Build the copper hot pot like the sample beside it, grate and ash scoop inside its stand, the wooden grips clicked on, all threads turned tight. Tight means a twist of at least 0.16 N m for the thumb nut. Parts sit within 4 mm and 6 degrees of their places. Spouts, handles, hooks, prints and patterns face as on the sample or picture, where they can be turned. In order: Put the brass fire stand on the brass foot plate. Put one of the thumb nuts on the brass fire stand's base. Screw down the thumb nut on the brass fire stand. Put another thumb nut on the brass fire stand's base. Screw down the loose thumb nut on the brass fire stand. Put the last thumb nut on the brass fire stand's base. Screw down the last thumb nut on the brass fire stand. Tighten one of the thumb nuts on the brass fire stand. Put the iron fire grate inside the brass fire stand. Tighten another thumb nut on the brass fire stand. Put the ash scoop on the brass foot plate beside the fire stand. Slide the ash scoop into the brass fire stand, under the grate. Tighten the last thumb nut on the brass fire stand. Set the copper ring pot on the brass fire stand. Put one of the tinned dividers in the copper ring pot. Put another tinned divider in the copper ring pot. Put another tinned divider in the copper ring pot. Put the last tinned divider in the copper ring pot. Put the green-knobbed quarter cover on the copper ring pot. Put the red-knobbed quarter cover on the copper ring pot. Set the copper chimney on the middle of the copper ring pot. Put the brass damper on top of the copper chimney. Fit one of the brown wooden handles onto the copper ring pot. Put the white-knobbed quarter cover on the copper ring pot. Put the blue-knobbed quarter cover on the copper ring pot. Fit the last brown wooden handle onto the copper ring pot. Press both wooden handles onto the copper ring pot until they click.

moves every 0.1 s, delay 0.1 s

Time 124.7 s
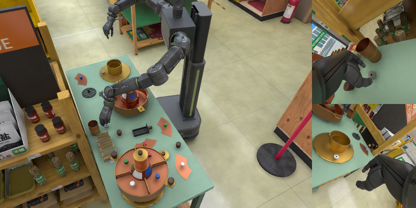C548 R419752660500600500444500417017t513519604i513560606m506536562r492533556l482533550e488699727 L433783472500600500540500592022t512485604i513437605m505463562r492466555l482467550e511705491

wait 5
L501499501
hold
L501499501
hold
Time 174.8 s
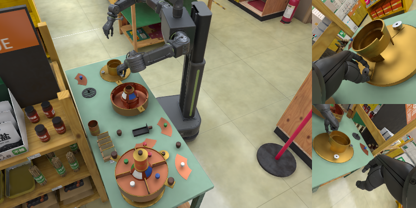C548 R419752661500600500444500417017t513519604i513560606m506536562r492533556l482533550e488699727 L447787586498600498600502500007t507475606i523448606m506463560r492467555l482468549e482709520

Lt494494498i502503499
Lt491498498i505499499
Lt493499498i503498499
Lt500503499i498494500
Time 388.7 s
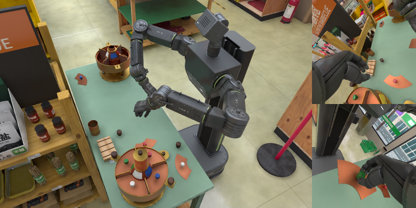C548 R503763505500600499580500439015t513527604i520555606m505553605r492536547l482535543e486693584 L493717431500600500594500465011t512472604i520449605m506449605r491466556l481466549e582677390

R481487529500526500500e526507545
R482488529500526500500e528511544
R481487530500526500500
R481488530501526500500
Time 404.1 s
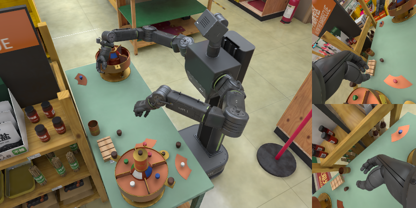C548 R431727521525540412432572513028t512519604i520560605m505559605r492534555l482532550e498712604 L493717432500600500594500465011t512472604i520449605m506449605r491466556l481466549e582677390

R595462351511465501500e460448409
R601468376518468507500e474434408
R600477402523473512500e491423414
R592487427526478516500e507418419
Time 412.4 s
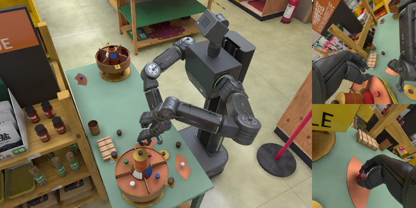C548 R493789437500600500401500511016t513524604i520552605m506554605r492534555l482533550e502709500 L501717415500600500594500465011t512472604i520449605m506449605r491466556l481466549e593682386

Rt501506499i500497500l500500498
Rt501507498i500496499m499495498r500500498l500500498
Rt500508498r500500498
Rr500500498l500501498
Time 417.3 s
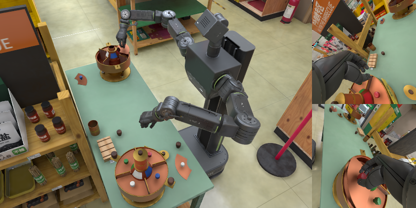C548 R452740612501600499465499406014t512525604i520551605m505553605r491536547l482535543e531698626 L500717416500600500594500465011t512472604i520449605m506449605r491466556l481466549e593683386

Rt501510498
hold
hold
hold
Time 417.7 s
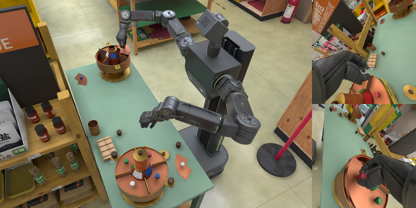C548 R453741612501600500465500406014t512525604i520551605m505553605r491536547l482535543e531698626 L500717416500600500594500465011t512472604i520449605m506449605r491466556l481466549e593683386

hold
R502498498
hold
R502498498
hold
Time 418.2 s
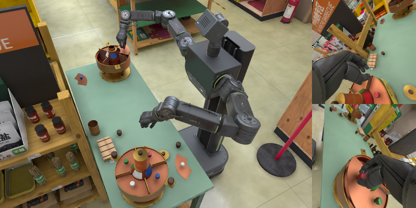C548 R453741612501600500465500406014t512525605i520551605m505553605r491536547l482535543e531698626 L500717416500600500594500465011t512472604i520449605m506449605r491466556l481466549e593683386

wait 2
R502500499500500502500
R502503499500500503500
R503505500500500504500
R504506500499499505500
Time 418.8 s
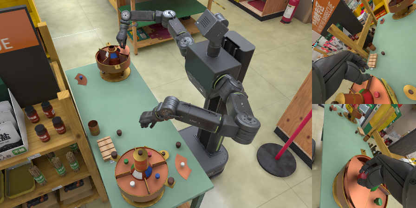C548 R453741611499600500465499406014t512525605i520551605m505553605r491536547l482535543e532698627 L500717416500600500594500465011t512472604i520449605m506449605r491466556l481466549e593683386

R504506500499499505500
R503506499499499506500
R502506499499500505500
R501505499499500506500
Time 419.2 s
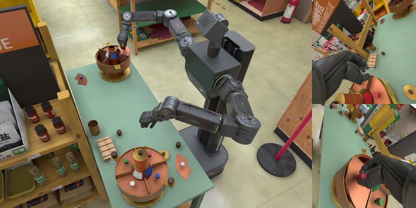C548 R453744611494600499466497406014t512525605i520551605m505553605r491536547l482535543e534697627 L500717416500600500594500465011t512472604i520449605m506449605r491466556l481466549e593683386

R500505499498500505500
R499505498498500506500
R498505498498500505500
R499505499
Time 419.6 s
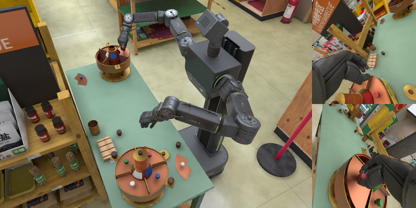C548 R453746611488599497466493406014t512525605i520551605m505553605r491536547l482535543e536697628 L500717416500600500594500465011t512472604i520449605m506449605r491466556l481466549e593683386

R500506499
R501506500
R501506500
R502504500
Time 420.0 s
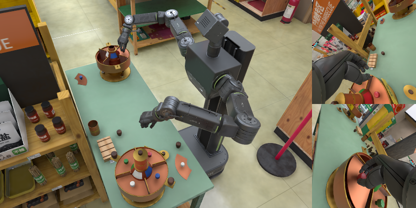C548 R452748611485599496467491406014t512525605i520551605m505553605r491536547l482535543e536698628 L500717416500600500594500465011t512472604i520449605m506449605r491466556l481466549e593683386

R503503500501500498500
R501503499503500494500
R499504498504500490500
R498505497505500487500
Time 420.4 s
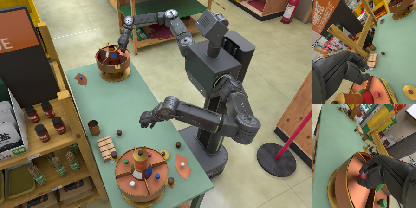C548 R452750611487599497466493406014t512525605i520551605m505553605r491536547l482535543e535698628 L500717416500600500594500465011t512472604i520449605m506449605r491466556l481466549e593683386

R498503498504500490500
hold
hold
hold
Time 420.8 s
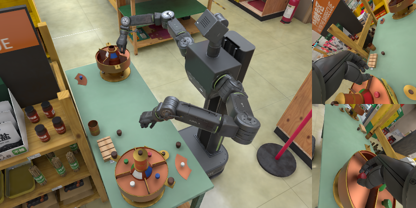C548 R451751611499600501466501406014t512525605i520551605m505553605r491536547l482535543e530699626 L500717415500600500594500465011t512472604i520449605m506449605r491466556l481466549e593683386

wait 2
R501500499t501505498i500498499m500496498
Rt500501500i500499500m500499500
Rt500499500i500501500m500501500
Rt500499500i500502500m500502500
Rt500499500i500503500m500503500
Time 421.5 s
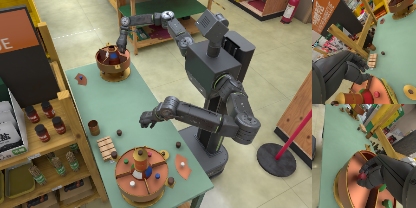C548 R452752611499600502466501406018t512523605i520552605m505555605r491536547l482535543e530699626 L500717415500600500594500465011t512472604i520449605m506449605r491466556l481466549e593683386

Rt500498500i500503500m500503500
Rt500495500i500507500m500505500r500500501l500500501
Rt500496500r500500503l501498505
Rm500502500r500499503l500499503
Rr500498506l501498503
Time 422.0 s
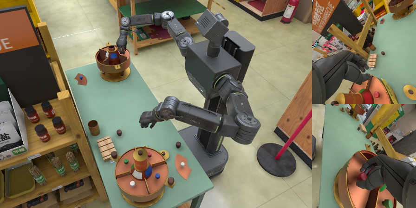C548 R452752611499600502466501406027t512519605i520558605m505559605r491536548l482534544e530699626 L500717416500600500594500465011t512472604i520449605m506449605r491466556l481466549e593683386

Rl501499502
Rr500500503l501499502
Rr500500502
Rl500500501
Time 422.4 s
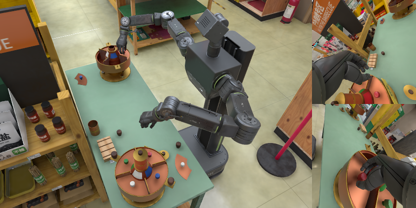C548 R452752611499600502466501406029t512519605i520560605m505560605r492534555l482532548e530699626 L500717415500600500594500465011t512472604i520449605m506449605r491466556l481466549e593683386

Rl500500501
hold
Rt500498500i500502500m500502500l500500501
R501493500t500493500i500508500m500508500
R501485499t500487500i500513500m500513500
R500473492t500484500i500516500m500516500
R498465481500500501500
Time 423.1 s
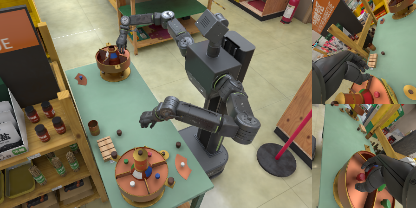C548 R451748610499600502466501406054t512507605i520573605m505573605r492534555l482532550e530699626 L500717416500600500594500465011t512472604i520449605m506449605r491466556l481466549e593683386

R494467463501500502500
R490476446501501503500
R488487434501501504500
R487495428501501505500
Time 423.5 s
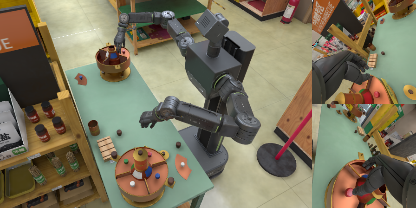C548 R449740599497600503466502406065t512500605i520578605m505578605r492534555l482532550e529698626 L500717416500600500594500465011t512472604i520449605m506449605r491466556l481466549e593683386

R487501427501501505500
R487505427501501505500
R487508427501501505500
R487510427500500505500
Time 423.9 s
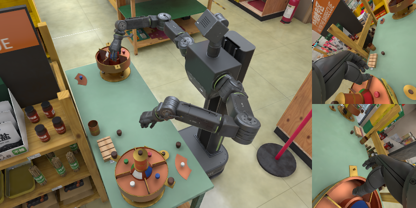C548 R443740576493600505464502407066t512500605i520578605m505578605r492534555l482532550e523701623 L500717415500600500594500465011t512472604i520449605m506449605r491466556l481466549e593683386

R487511427500500505500
R487513428500501505500
R487513428501501505500
R487514428501501505500e461517464
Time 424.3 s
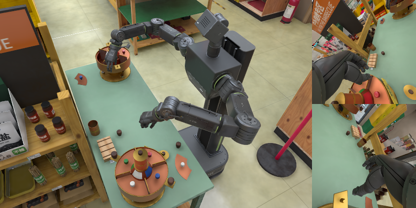C548 R438744553488599506464501407066t512500605i520578605m505578605r492534555l482532550e511706616 L500717415500600500594500465011t512472604i520449605m506449605r491466556l481466549e593683386

R487514428501501505500e461517459
R487514428501501505500e462516455
R487514428501501505500e464514452
R487514428501501506500e466514448
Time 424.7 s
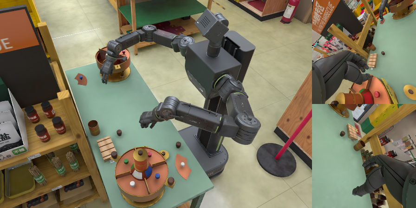C548 R433749530483598508463501407066t512500605i520578605m505578605r492534555l482532550e499712605 L500717415500600500594500465011t512472604i520449605m506449605r491466556l481466549e593682386

R487514428502500506500
R487515428502500505500
R486516428502500505500
R487517429501501505500
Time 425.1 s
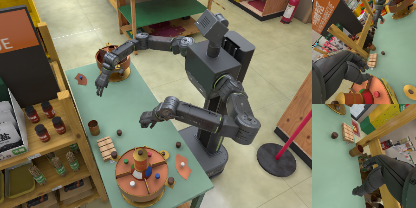C548 R428754507479597510462501407066t512500605i520578605m505578605r492534555l482532550e488716588 L500717415500600500594500465011t512472604i520449605m506449605r491466556l481466549e593682386

R487517429501501505500
R487518430501501506500
R487519432502501505500
R488520435502501505500
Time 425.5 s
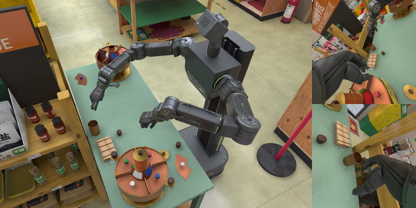C548 R423759484474596511461500408066t512500605i520578605m505578605r492534555l482532550e482720566 L500717415500600500594500465011t512472604i520449605m506449605r491466556l481466549e593682386

R490520443
R492519453501500504500
R494518467501500504500
R496515479
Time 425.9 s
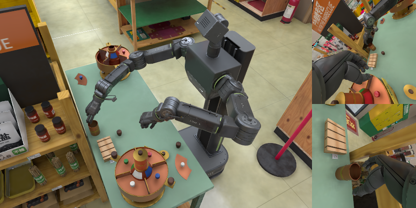C548 R419765465471595513461501408066t512500605i520578605m505578605r492534555l482532550e482722545 L500717415500600500594500465011t512472604i520449605m506449605r491466556l481466549e593682386

R498511490
hold
hold
hold
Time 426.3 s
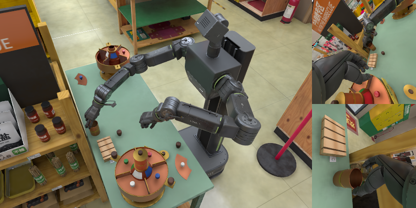C548 R418769461469594514461500408066t512500605i520578605m505578605r492534555l482532550e484723537 L500717415500600500594500465011t512472604i520449605m506449605r491466556l481466549e593682386

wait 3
R500500502
R500500503
hold
hold
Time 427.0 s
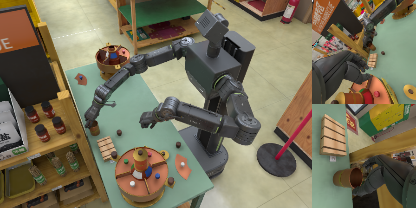C548 R417769462469594514461500408066t512500605i520578605m505578605r492534555l482532550e484723537 L500717415500600500594500465011t512472604i520449605m506449605r491466556l481466549e593682386

R501499502
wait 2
R501501501
R501504501
R501509501
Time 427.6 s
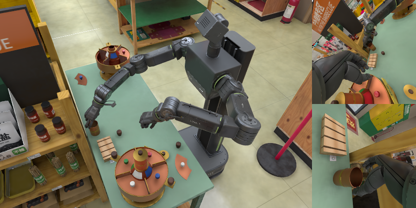C548 R417769462469594514461500408066t512500605i520578605m505578605r492534555l482532550e484723537 L500717415500600500594500465011t512472604i520449605m506449605r491466556l481466549e593682386

R501513501
R501514501
R501514501
R501511501
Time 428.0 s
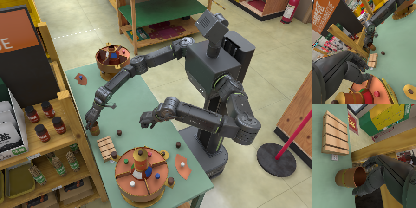C548 R417773462469594514461500408066t512500605i520578605m505578605r492534555l482532550e484725536 L500717415500600500594500465011t512472604i520449605m506449605r491466556l481466549e593682386

R502508501
R502504501
hold
hold
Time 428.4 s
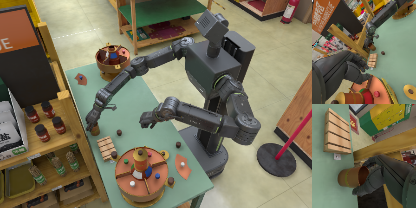C548 R417776462469594514461500408066t512500605i520578605m505578605r492534555l482532550e485726536 L500717415500600500594500465011t512472604i520449605m506449605r491466556l481466549e593682386

hold
Rt500502500i500497500m500497500
Rt500504500i500494500m500495500
Rm500495500
Rt500504500i500494500m500495500
Rt500504500i500495500m500495500
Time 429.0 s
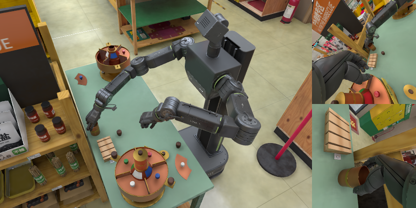C548 R417776462469594514461500408056t512504605i520572605m505573605r492534555l482532550e485726536 L500717415500600500594500465011t512472604i520449605m506449605r491466556l481466549e593682386

Rt500501500i500499500m500495500
Ri500499500m500499500
Rt501511500i499495500m500497499r500500499l500501499
Rt501521499i499490500m500492499r500500497l501500498
Rt502526497i499488499m500489498l501500498
Ri499487499l501500498
Rt501525496i499486498m500488497r500500498l501500498
Rr500500498l500500498
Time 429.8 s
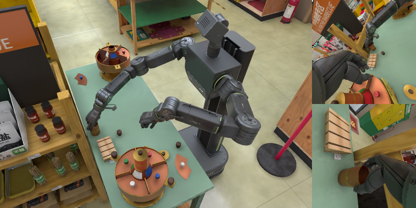C548 R417776462469594514461500408052t513506605i520571605m505570605r492534552l483533547e485726536 L500717415500600500594500465011t512472604i520449605m506449605r491466556l481466549e593682386

Rr500500498l500500498
hold
Ri499487499m500489498r500500498l500501498
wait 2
R501492502m500488498r500501498l500501499e498494500
R501485505
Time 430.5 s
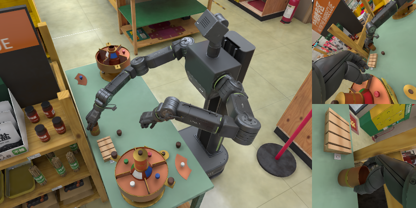C548 R417776462469594514461500408052t512506604i520570605m505570605r492534549l482534544e485726536 L500717415500600500594500465011t512472604i520449605m506449605r491466556l481466549e593682386

R502474516499501500500
R503467529
R504461543
R505460554500501500500r499501499l500501500
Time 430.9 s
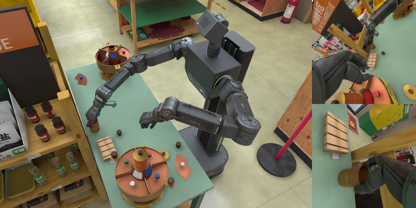C548 R418770465469594513460500408052t512506604i520570605m505570605r492535547l482534543e483723542 L500717415500600500594500465011t512472604i520449605m506449605r491466556l481466549e593682386

R506461561500502500500
R506463564e500485562
R506465566500502500500e504484561
R506466566e508483559
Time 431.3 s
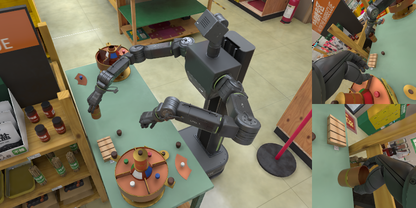C548 R420758483468594513459499409052t512506604i520570605m505570605r491536547l482535543e481720562 L500717415500600500594500465011t512472604i520449605m506449605r491466556l481466549e593683386

R506467567500502499500
R506468567
R506469568500502499500
R506469568
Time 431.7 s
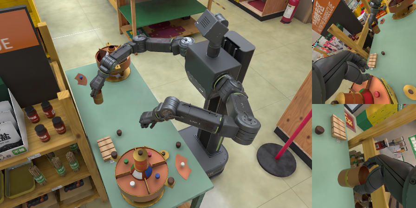C548 R421748504469594514457499410052t512506604i520570605m505570605r491536547l482535543e485715581 L500717415500600500594500465011t512472604i520449605m506449605r491466556l481466549e593683386

R507470568501502500500
R507470568
R507470568501502499500
R506470567500502499500
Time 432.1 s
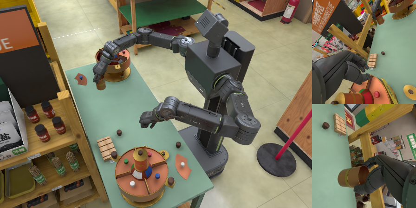C548 R424738525469594515456499410052t512506604i520570605m505570605r491536547l482535543e493710597 L500717415500600500594500465011t512472604i520449605m506449605r491466556l481466549e593683386

R506470568
R506470568500502500500
R507471568
R507472568500502500500
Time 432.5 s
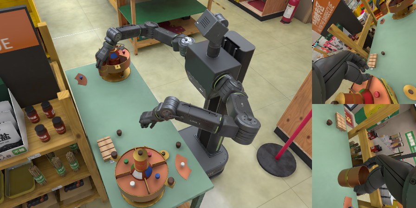C548 R426729547470594515454499411052t512506604i520570605m505570605r491536547l482535543e502706609 L500717415500600500594500465011t512472604i520449605m506449605r491466556l481466549e593683386

R507473568
R506474568500502500500
R507476568501502500500
R507478568501502500500
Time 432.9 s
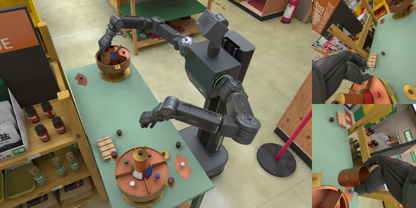C548 R428721569470594515452499412052t512506604i520570605m505570605r491536547l482535543e512703617 L500717415500600500594500465011t512472604i520449605m506449605r491466556l481466549e593683386

R507481567
R507485565500502500500
R506493557t502525497
R505500547
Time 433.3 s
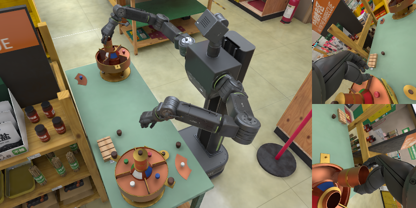C548 R430715590470594516451499413052t512506604i520570605m505570605r491536547l482535543e519701621 L500717415500600500594500465011t512472604i520449605m506449605r491466556l481466549e593683386

R504507532501501500500
R503510519
R503509508
hold
